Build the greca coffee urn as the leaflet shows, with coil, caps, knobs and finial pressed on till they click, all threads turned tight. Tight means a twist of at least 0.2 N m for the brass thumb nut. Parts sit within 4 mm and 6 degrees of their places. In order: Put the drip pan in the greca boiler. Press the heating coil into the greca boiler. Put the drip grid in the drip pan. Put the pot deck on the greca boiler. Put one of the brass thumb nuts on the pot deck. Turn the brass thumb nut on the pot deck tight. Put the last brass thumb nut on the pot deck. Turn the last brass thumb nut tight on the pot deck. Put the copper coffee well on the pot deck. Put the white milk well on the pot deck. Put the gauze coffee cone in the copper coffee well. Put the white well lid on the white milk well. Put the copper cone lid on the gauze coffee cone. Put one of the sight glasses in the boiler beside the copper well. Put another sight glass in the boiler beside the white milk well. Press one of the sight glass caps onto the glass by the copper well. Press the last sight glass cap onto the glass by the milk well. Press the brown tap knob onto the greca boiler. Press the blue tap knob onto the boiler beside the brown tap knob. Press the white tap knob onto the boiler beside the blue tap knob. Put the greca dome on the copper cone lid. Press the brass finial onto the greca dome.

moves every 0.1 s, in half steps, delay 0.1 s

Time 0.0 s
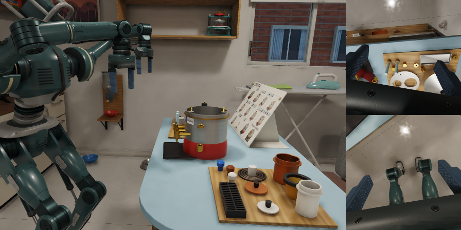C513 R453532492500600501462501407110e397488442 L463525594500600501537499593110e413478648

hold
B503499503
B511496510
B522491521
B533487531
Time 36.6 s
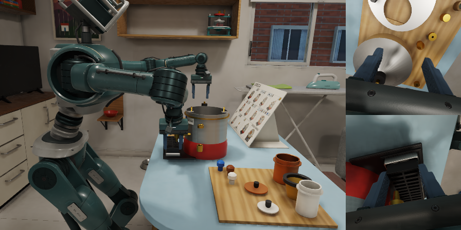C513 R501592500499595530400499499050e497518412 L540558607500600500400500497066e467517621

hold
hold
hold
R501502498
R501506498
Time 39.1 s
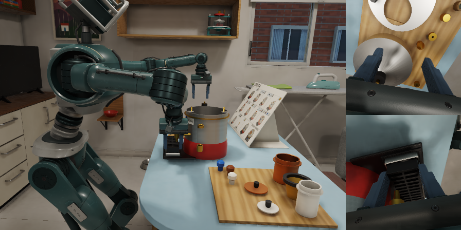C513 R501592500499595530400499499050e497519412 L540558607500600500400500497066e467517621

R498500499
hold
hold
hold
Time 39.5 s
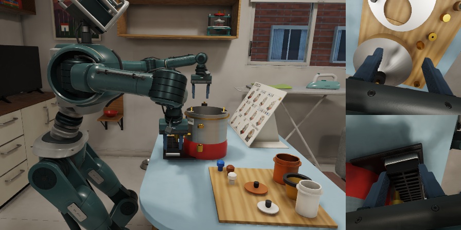C513 R501592500499595530400499499050e497519412 L540559607500600500400500497066e467517621

hold
hold
R500494500
R500488500498500499500
hold
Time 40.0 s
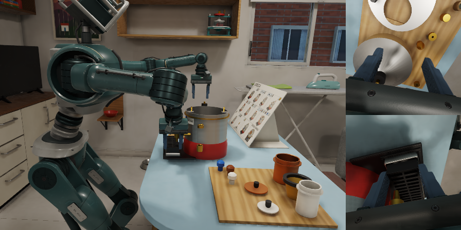C513 R501592500499595530400499499050e497519412 L540558607500600500400500497066e467517621

R500496500
hold
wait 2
R502504501501500503500
R502508501
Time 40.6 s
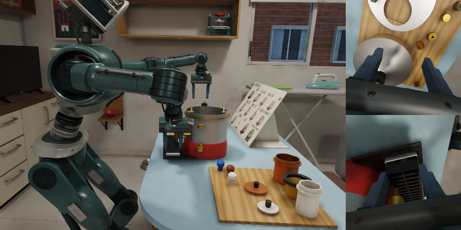C513 R501591500499596529400500499050e497518412 L540558607500600500400500497066e467517621

R500510500
R500510500
R500510500
R498500499
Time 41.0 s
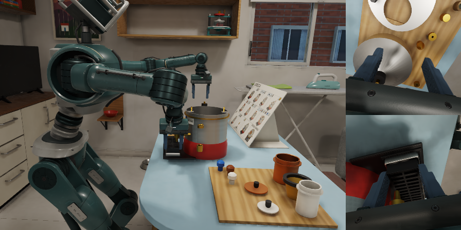C513 R501592500499595530400499499050e497519412 L540558606500600500400500497066e467517621

hold
R500498500
hold
hold
hold
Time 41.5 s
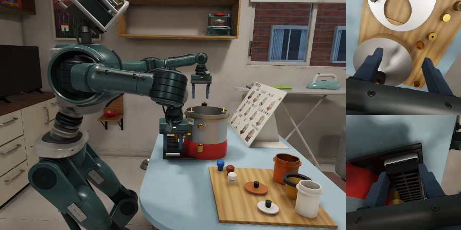C513 R501592500498596529400499499050e497519412 L540558607500600500400500497066e467517621

R500494500
R500490500
R500492500
hold
hold
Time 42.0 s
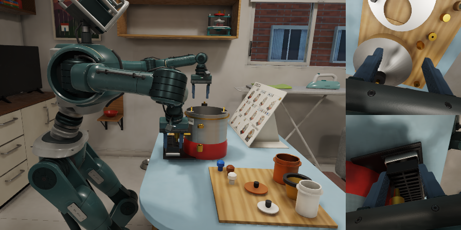C513 R501591500498596529400499499050e497518412 L540558607500600500400500497066e467517621

R500500500500498500500
R499502502
R501506503498496499500
R500510500
R500510500
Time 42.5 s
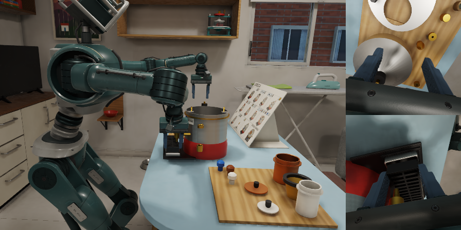C513 R501591500498596528400499497050e497518412 L540558607500600500400500497066e467517621

R500510500
R500510500
R500510500
R500510500
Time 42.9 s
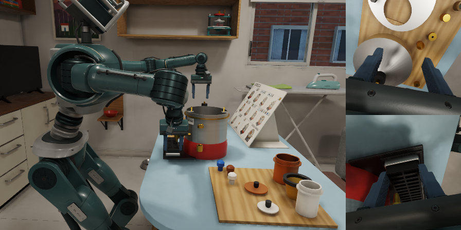C513 R501594500498596528400499497050e497520413 L540558607500600500400500497066e467517621

R500508500
R499508502
R500500500
hold
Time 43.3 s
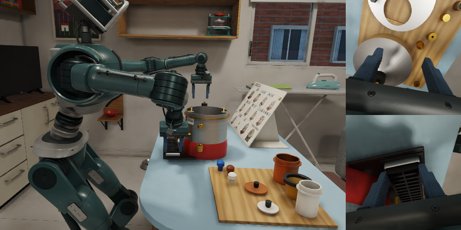C513 R501595500498596528400499496050e497520413 L540558606500600500400500497066e467517621

hold
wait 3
R500500500500500500510 L504510488500522500466
R498496499500500500507 L505522476500546500500
R490478493 L509536464500568500500
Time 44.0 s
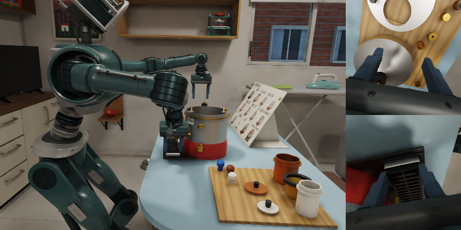C513 R501595500498596528400499496052e497520413 L540559606500600500400500503064e468518621

R487458480 L512542454500584500500
R508454448496500500500 L511546450500590500500
R533458416491500500500 L513546451498592499500e518514482
R546460398489500499500 L512548453498594499500e515512483
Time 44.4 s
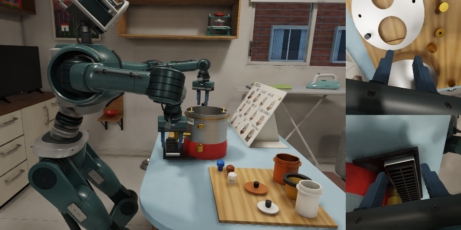C513 R501588495498596527400499496057e495516407 L542568597500600500419500558032e471521618

R551462393489500499500 L513546451501594498500e520514478
R552464394488500501500 L511546452500592500500e521518475
R553462393488502501500 L511548452500588500500e522518473
R553462393488500501500 L510550462500564500500
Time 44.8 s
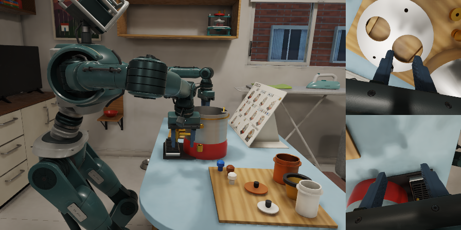C513 R511580472499598520400499496057e484511393 L545578586500600500475500597032e475525613

R552464392489500499500 L505546476500534500500
R552464394489500499500 L503530490500514500500
R552462394487500498500
R551462393487500500500
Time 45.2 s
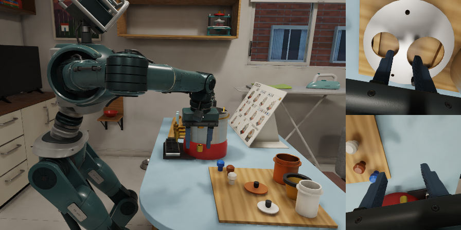C513 R523571449499599513400500497057e475509385 L546587580499600500507500600032e478528609

R551462393488500501500e487484494
R552462394489500499500
R548466403489500499500
R537472420491500500500
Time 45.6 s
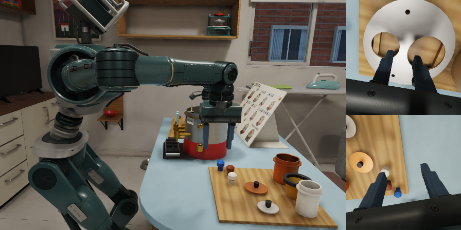C513 R534563426500600505400500497057e471506383 L547587580499600500508500600032e478529609

R527482446494500499500
R516490472
hold
hold
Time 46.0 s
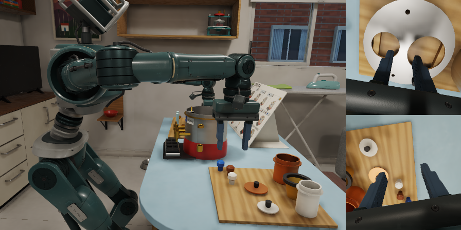C513 R541559413500600501400500497057e472505384 L547587580499600500507500600032e478529609

R500500500
R500500500 L500504500
L500524500
L502544501501500498500
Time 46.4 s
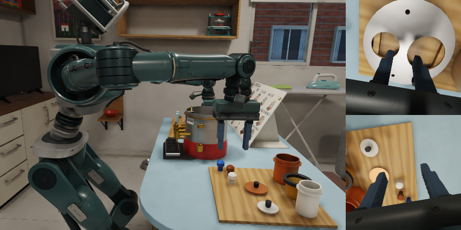C513 R541558413500600500400500496057e472505384 L547587580499600500507500600032e478529609

L502554501
L502548501
L501528498
hold
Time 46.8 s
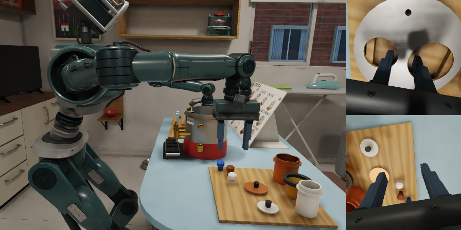C513 R541558413500600500400500497057e472505384 L547598580500600500507500600032e478533608

L500500500
L500500500500500500478
hold
hold
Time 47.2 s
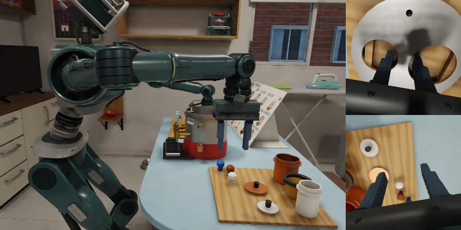C513 R541558413500600500400500497057e472505384 L547599580500600500507500600028e478534608

hold
hold
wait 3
L500472496
L499444488e501470507
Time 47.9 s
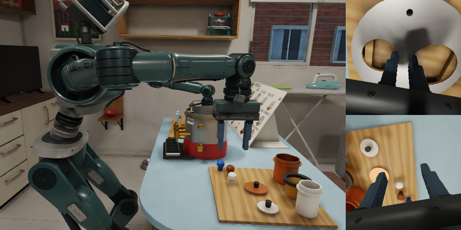C513 R541558413500600500400500497057e472505384 L547599580500600500508500600018e478534608

L498412477
L495392466
L495384462
L495382457
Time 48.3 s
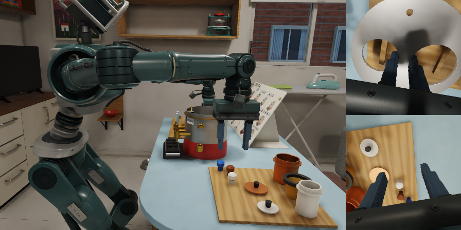C513 R541558413500600500400500497057e472505384 L546582576500600500507500600018e479527609

L494384454e518450482
L492390449e520448478
L490400435500498500500e523450467
L487416418500496500500
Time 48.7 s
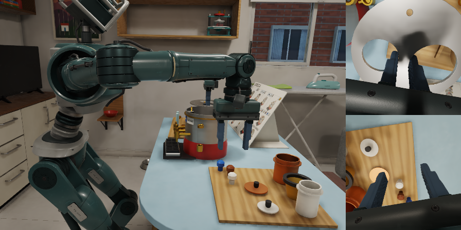C513 R541558413500600500400500497057e472505384 L545557566500600500507500600018e482516605

L485438401500496500500e528464447
L484462389500494500500e527462442
L483486382500492500500e528476434
L482500379497492501500e525488432
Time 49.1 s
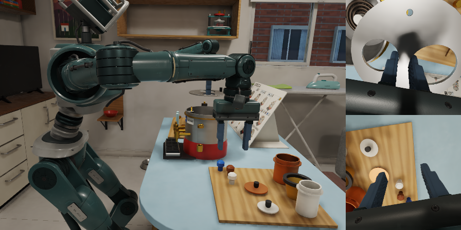C513 R541559413500600500400500497057e472505384 L542544548500600501504499600018e488507594

L479510380497494501500
L483514391500494500500
L487524422
L494534459500498500500
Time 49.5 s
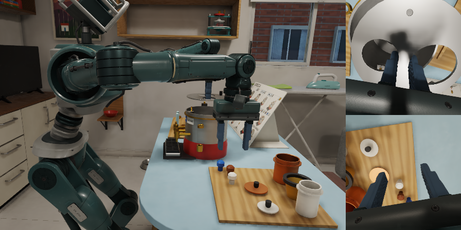C513 R541558413500600500400500497057e472505384 L537545520500600501498499600018e494506578

L498524486
L499508497
hold
hold
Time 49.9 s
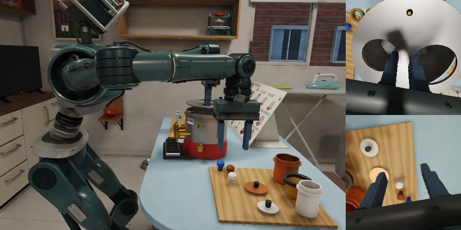C513 R541558413500600500400500497057e472505384 L537550514500600500497500600018e495509575

hold
L502504501
L502508501501500498500
L502510501
L502508501
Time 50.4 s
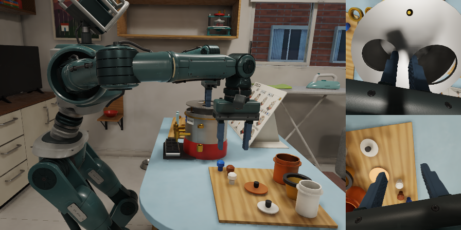C513 R541558413500600500400500497057e472505384 L537551514501600501497499600018e495509575

L500508500
L500510500
L500510500
L500508500
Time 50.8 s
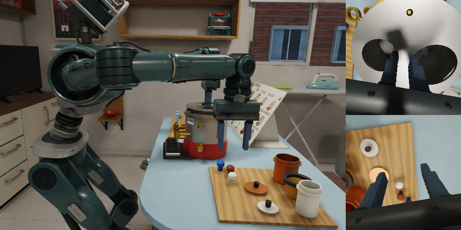C513 R541558413500600500400500497057e472505384 L537553515501600501497499600018e495511575

L500508500
L500510500
L500510500
L500510500
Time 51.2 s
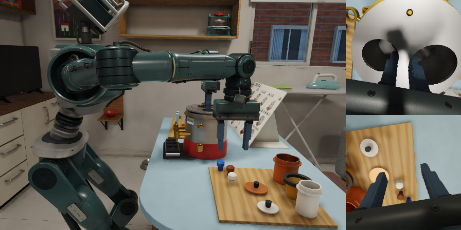C513 R541558413500600500400500497057e472505384 L537556514501600501497499600018e495512575

L500510500
L500508500
L500498500
hold
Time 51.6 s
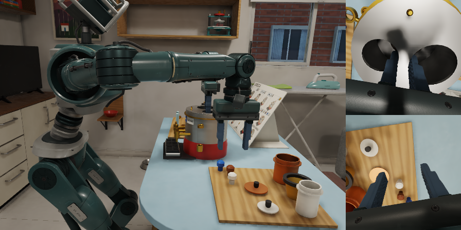C513 R541558413500600500400500497057e472505384 L537557514501600501497499600018e495513575

hold
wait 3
L500500500500500500510
L500500500500500500508
hold
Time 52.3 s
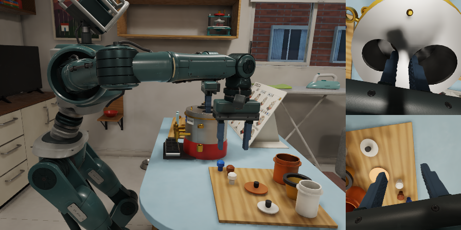C513 R541558413500600500400500497057e472505384 L537557514501600501497499600023e495513575

hold
L499494502
L499470502
L497442510
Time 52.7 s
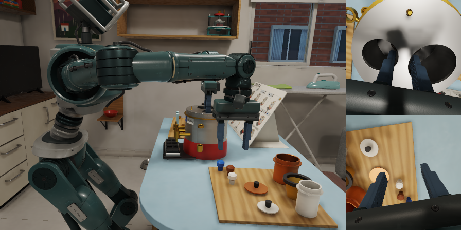C513 R541558413500600500400500497057e472505384 L537556515501600501497499600026e495513575

L493426537500498500500
L488434570500496500510e483462556
L484476599500496500500e473482585
L482518614500496500500e463508602
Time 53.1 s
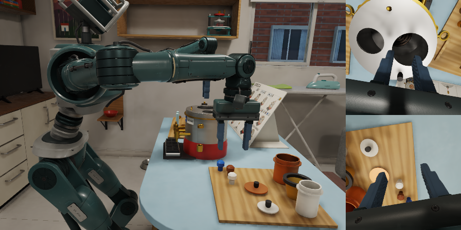C513 R541558413500600500400500497057e472505384 L536543522501600501496499600031e493506582

L482540618499494502500
L480542617499494502500
L479544619502494501500
L480542617502494501500
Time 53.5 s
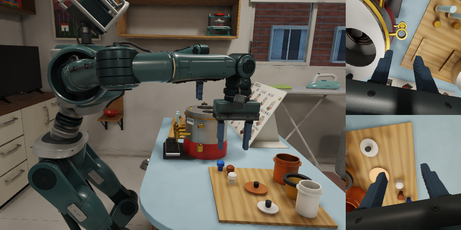C513 R541558413500600500400500497057e472505384 L531550551501600500491500600036e483510604

L482544618500494500500e433520576
L480542617500494500500e430514568
L479542619502494501500
L480544617502492501500
